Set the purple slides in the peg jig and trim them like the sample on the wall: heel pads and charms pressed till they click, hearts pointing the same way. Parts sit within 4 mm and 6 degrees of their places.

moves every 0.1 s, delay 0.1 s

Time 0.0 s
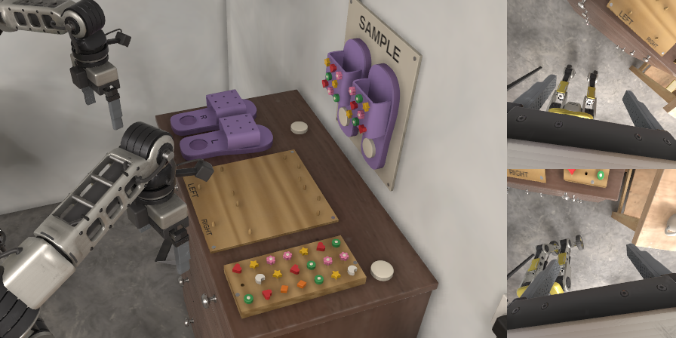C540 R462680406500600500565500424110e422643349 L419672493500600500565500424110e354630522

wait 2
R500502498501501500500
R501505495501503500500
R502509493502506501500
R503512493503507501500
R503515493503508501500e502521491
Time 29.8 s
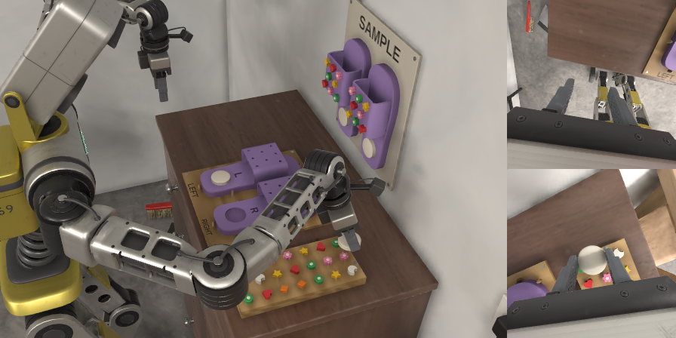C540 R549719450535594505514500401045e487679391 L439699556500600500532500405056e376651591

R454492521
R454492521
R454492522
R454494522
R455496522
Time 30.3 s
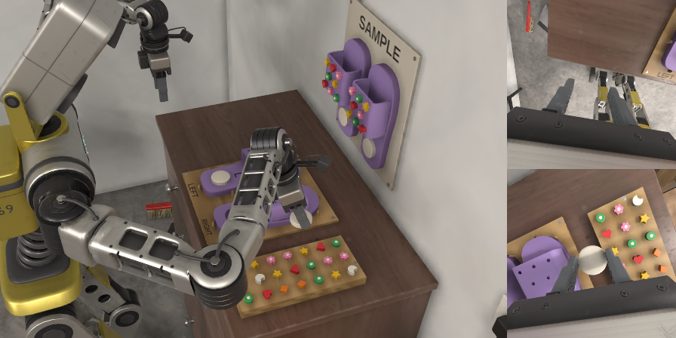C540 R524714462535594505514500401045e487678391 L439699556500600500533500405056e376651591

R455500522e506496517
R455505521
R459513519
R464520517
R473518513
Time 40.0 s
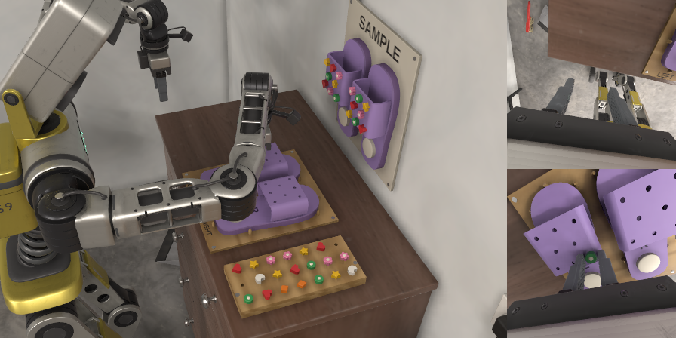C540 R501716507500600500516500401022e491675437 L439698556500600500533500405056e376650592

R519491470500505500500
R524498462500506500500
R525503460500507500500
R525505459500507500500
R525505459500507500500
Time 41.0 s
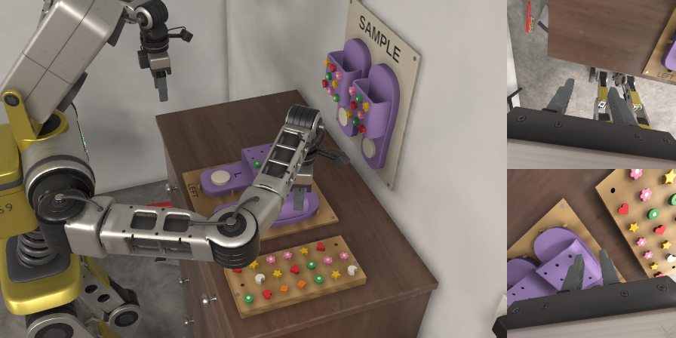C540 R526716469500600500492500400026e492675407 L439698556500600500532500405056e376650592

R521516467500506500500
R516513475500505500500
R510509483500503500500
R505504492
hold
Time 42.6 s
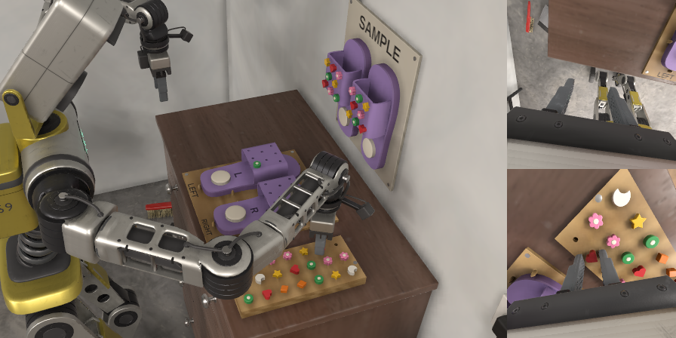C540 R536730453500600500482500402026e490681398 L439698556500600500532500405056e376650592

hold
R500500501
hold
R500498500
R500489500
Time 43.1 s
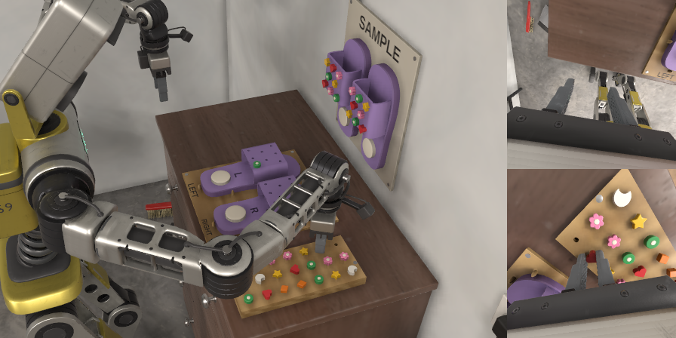C540 R536730453500600500482500402016e490681398 L439698556500600500532500405056e376650592

R499478502
R494472515500501500500
R490472531499503500500
R487478542499504500500e506487530
R485484547500504500500e506489534
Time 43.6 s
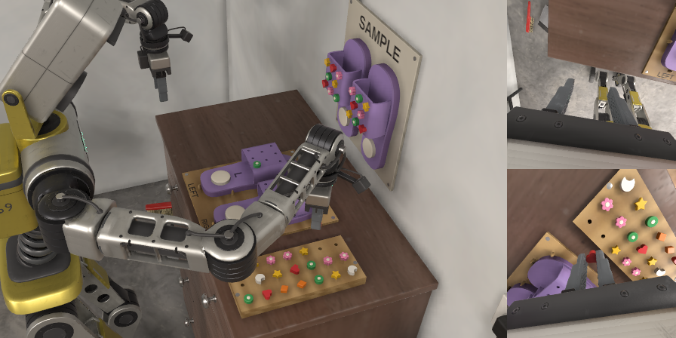C540 R533718462500600500479500402016e491677403 L439698556500600500533500405056e376650592

R484489549500504500500e504494537
R483492550501504500500e503494540
R483494550501504500500
R483495550500504500500
R484496551500504499500
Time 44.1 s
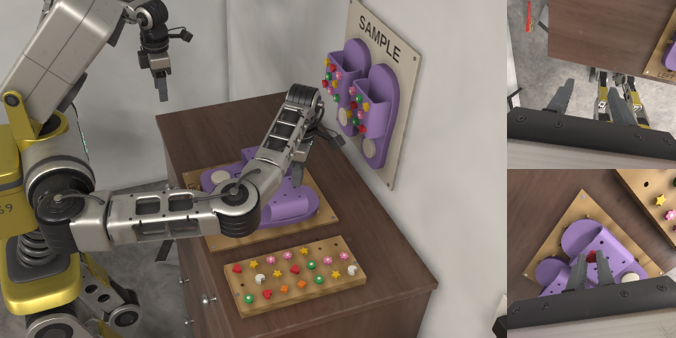C540 R523713490500600500472499404016e493673424 L439698556500600500533500405056e376650592

R484496551501504499500
R484496549501504500500
R485497545500504500500
R488498535500503499500
R492498524501502499500
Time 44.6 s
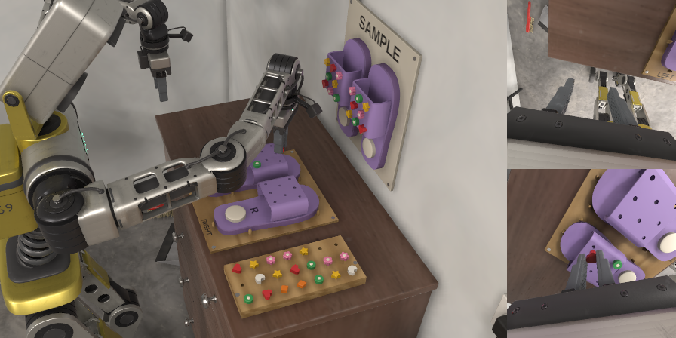C540 R514711516500600499464499407016e486670450 L439698556500600500533500405056e376650592

R497499512
R499500503500500500500
R500500500e500496500
hold
hold
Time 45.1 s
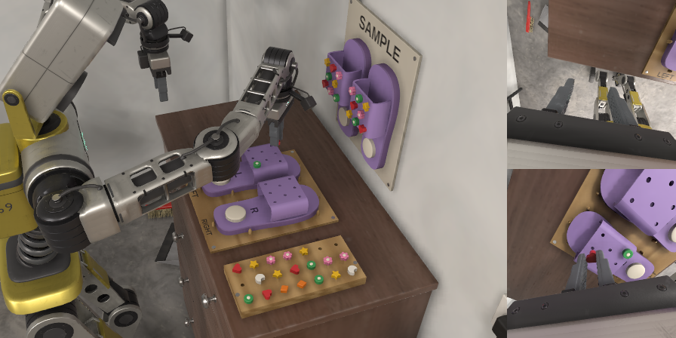C540 R513710521500600500463500407016e482669457 L439698556500600500532500405056e376650592

hold
hold
R500507500
R500514500
R500515500
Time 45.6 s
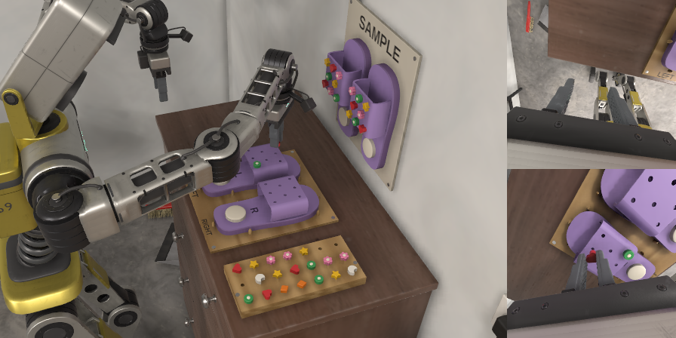C540 R513712521500600500463500407016e483669456 L439698556500600500532500405056e376650592

R500512500
R500510500
R500510500
R500510500
R500510500
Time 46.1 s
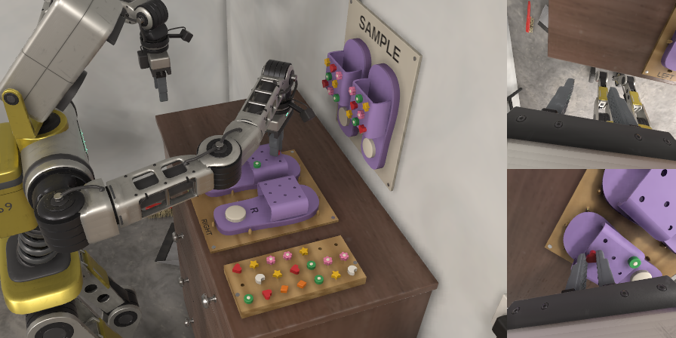C540 R513718521500600500463500407016e483673456 L439698556500600500533500405056e376650592

hold
R500510500
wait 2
R500505500
R500501500499500501510
R500500500500500501504
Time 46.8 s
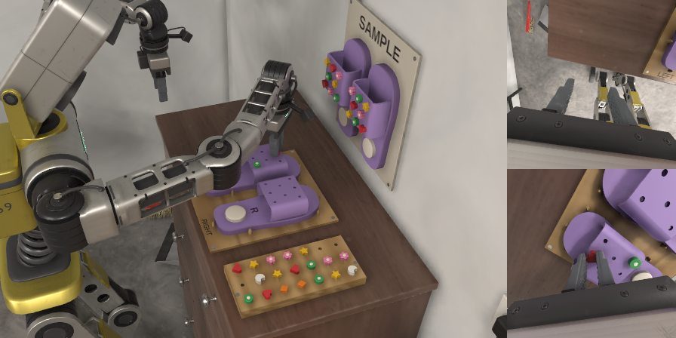C540 R513718521500600500463500407022e483673456 L439699556500600500532500405056e376650592

R500499500500500500500
hold
R500497500
R500488499
R501480494500500500506
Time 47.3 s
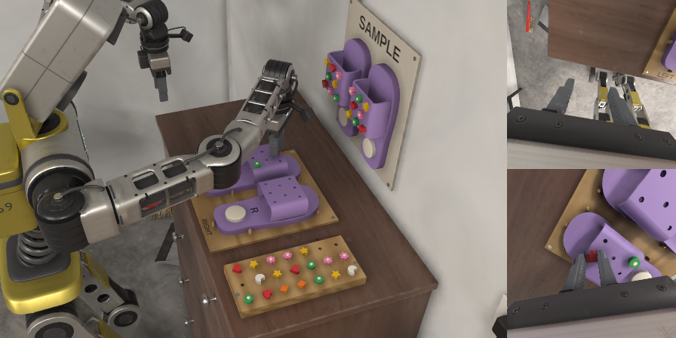C540 R513717521500600499463499407020e483673456 L439698556500600500533500405056e376650592

R504484477
R508493460e519498457
R510501450
R509504448
R509505448
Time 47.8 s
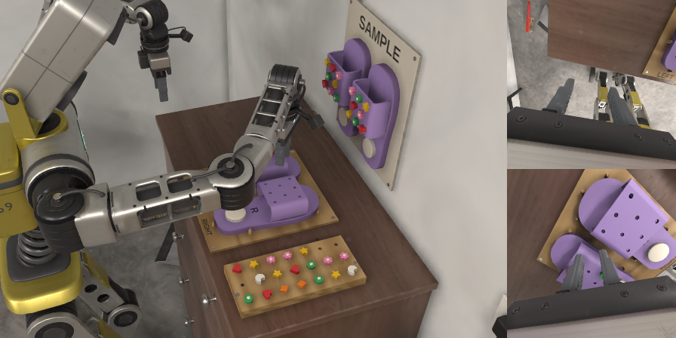C540 R517712502501600500463500407026e490671440 L439698556500600500532500405056e376650592

R509505448
R509505448500499501500
R510505448e498503454
R510508449
R509510450
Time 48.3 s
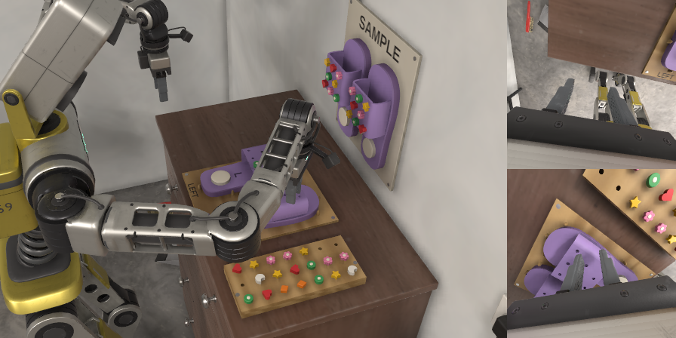C540 R522715473500600500464500407026e493675412 L439699556500600500533500405056e376650592

R508514452
R508517456
R507515466
R504510478
R502505489
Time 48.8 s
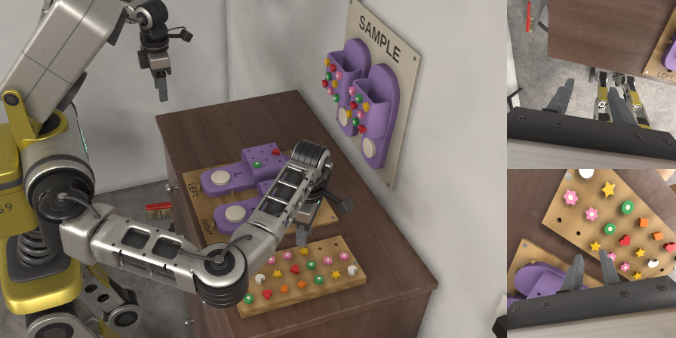C540 R527723451500600500464500407026e488679392 L439698556500600500532500405056e376650592

hold
hold
hold
R500508500
R500515500
R500516500
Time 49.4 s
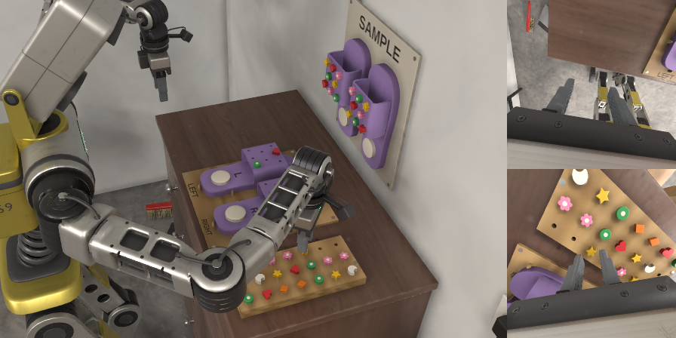C540 R527725449500600500464500407026e487680390 L439698556500600500533500405056e376650592

R500512500
R500507500
R500502500
hold
R500500500500500500474
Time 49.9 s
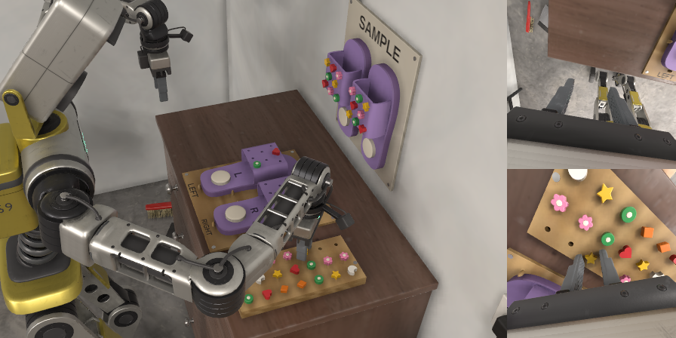C540 R527730449500600500464500407026e487683390 L439698556500600500532500405056e376650592

hold
hold
hold
R500498500
R500489500e500492499
R499479503
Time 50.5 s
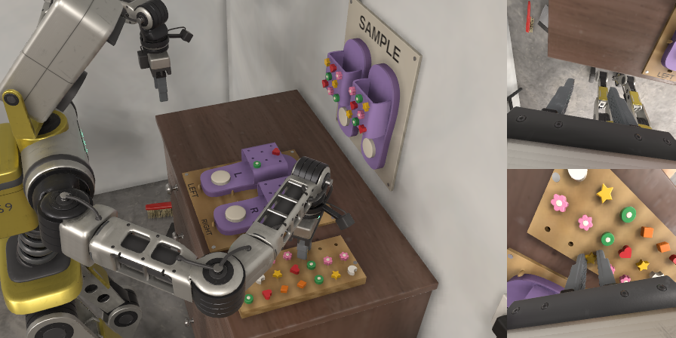C540 R527730449500600500464500407018e487683390 L439698556500600500532500405056e376650592

R497473515500502500500
R494472529500503500500
R492477541500503500500
R491484547500504500500
R490489549500504500500
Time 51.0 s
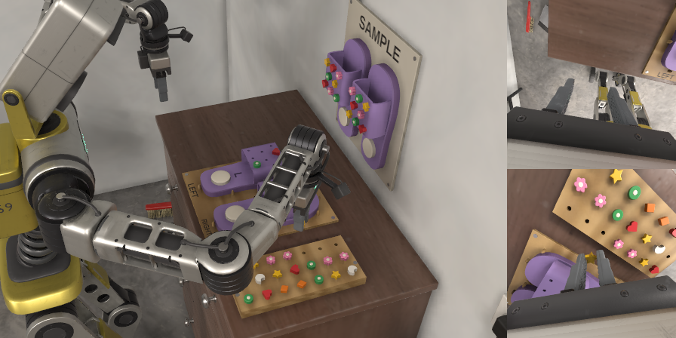C540 R524717460500600500461500408018e490677399 L439698556500600500533500405056e376650592

R489492550500504500500e506492541
R489494550500504500500e504491544
R490496551501504500500
R490497551501504499500
R490497551500504499500
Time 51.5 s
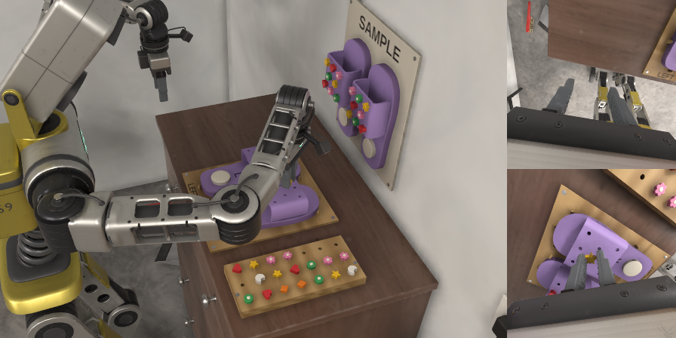C540 R518712488499600500453499412018e493673423 L439698556500600500532500405056e376650592

R490497551500505500500
R489498550501505500500
R490497548501504499500
R491497545500503499500
R493498536500503499500
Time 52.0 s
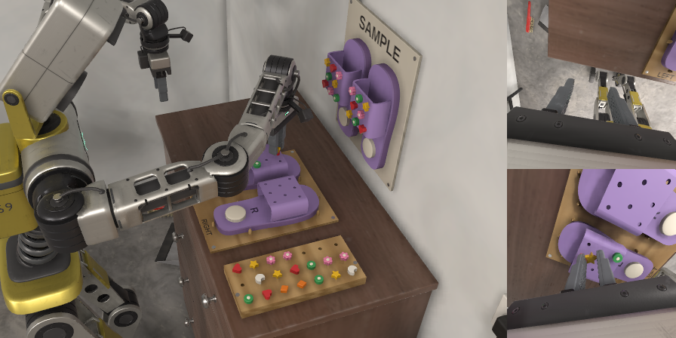C540 R512711516499600500446499416018e486670451 L439698556500600500533500405056e376650592

R496498524
R499499511
R500500503
hold
R500500500
